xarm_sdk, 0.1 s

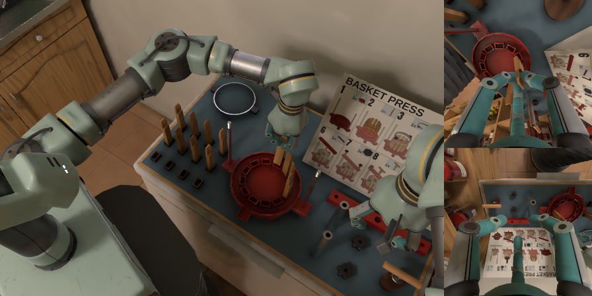R 488 -287 362, 0 0 -100, 23 97 0, 44, tips 0 -30 146, 26 15 146, -26 15 147. L 563 16 203, -1 0 -100, 96 28 -1, 4, tips 0 14 148, 7 -4 147, -7 -4 147. Base. Camera 141 -289 990, 31 42 -85, 78 -63 -3
right.set_servo_cartesian([488.1, -286.6, 362.4, 180.0, 0.0, 166.5])
right.set_gripper_position(264)
right.move_thumb(0.0, -30.3, 146.2)
right.move_index(25.8, 14.6, 146.3)
right.move_middle(-26.1, 15.2, 146.8)
left.set_servo_cartesian([562.9, 16.1, 203.3, -179.7, -0.3, 106.3])
left.set_gripper_position(27)
left.move_thumb(0.0, 13.7, 148.1)
left.move_index(7.3, -4.3, 147.1)
left.move_middle(-7.4, -4.1, 146.9)
base.move(0.0, 0.0, 0.0)

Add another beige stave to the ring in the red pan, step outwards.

right.set_servo_cartesian([487.5, -286.1, 362.9, 180.0, 0.0, 166.5])
right.move_thumb(0.0, -29.5, 145.7)
right.move_index(25.5, 15.4, 146.0)
right.move_middle(-26.3, 14.8, 146.1)
left.set_servo_cartesian([564.9, 17.1, 196.7, -180.1, -0.2, 106.4])
left.set_gripper_position(0)
left.move_thumb(0.0, 2.5, 143.1)
left.move_index(3.4, 4.7, 142.9)
left.move_middle(-2.8, 5.6, 142.4)
base.move(0.0, -0.1, 0.0)
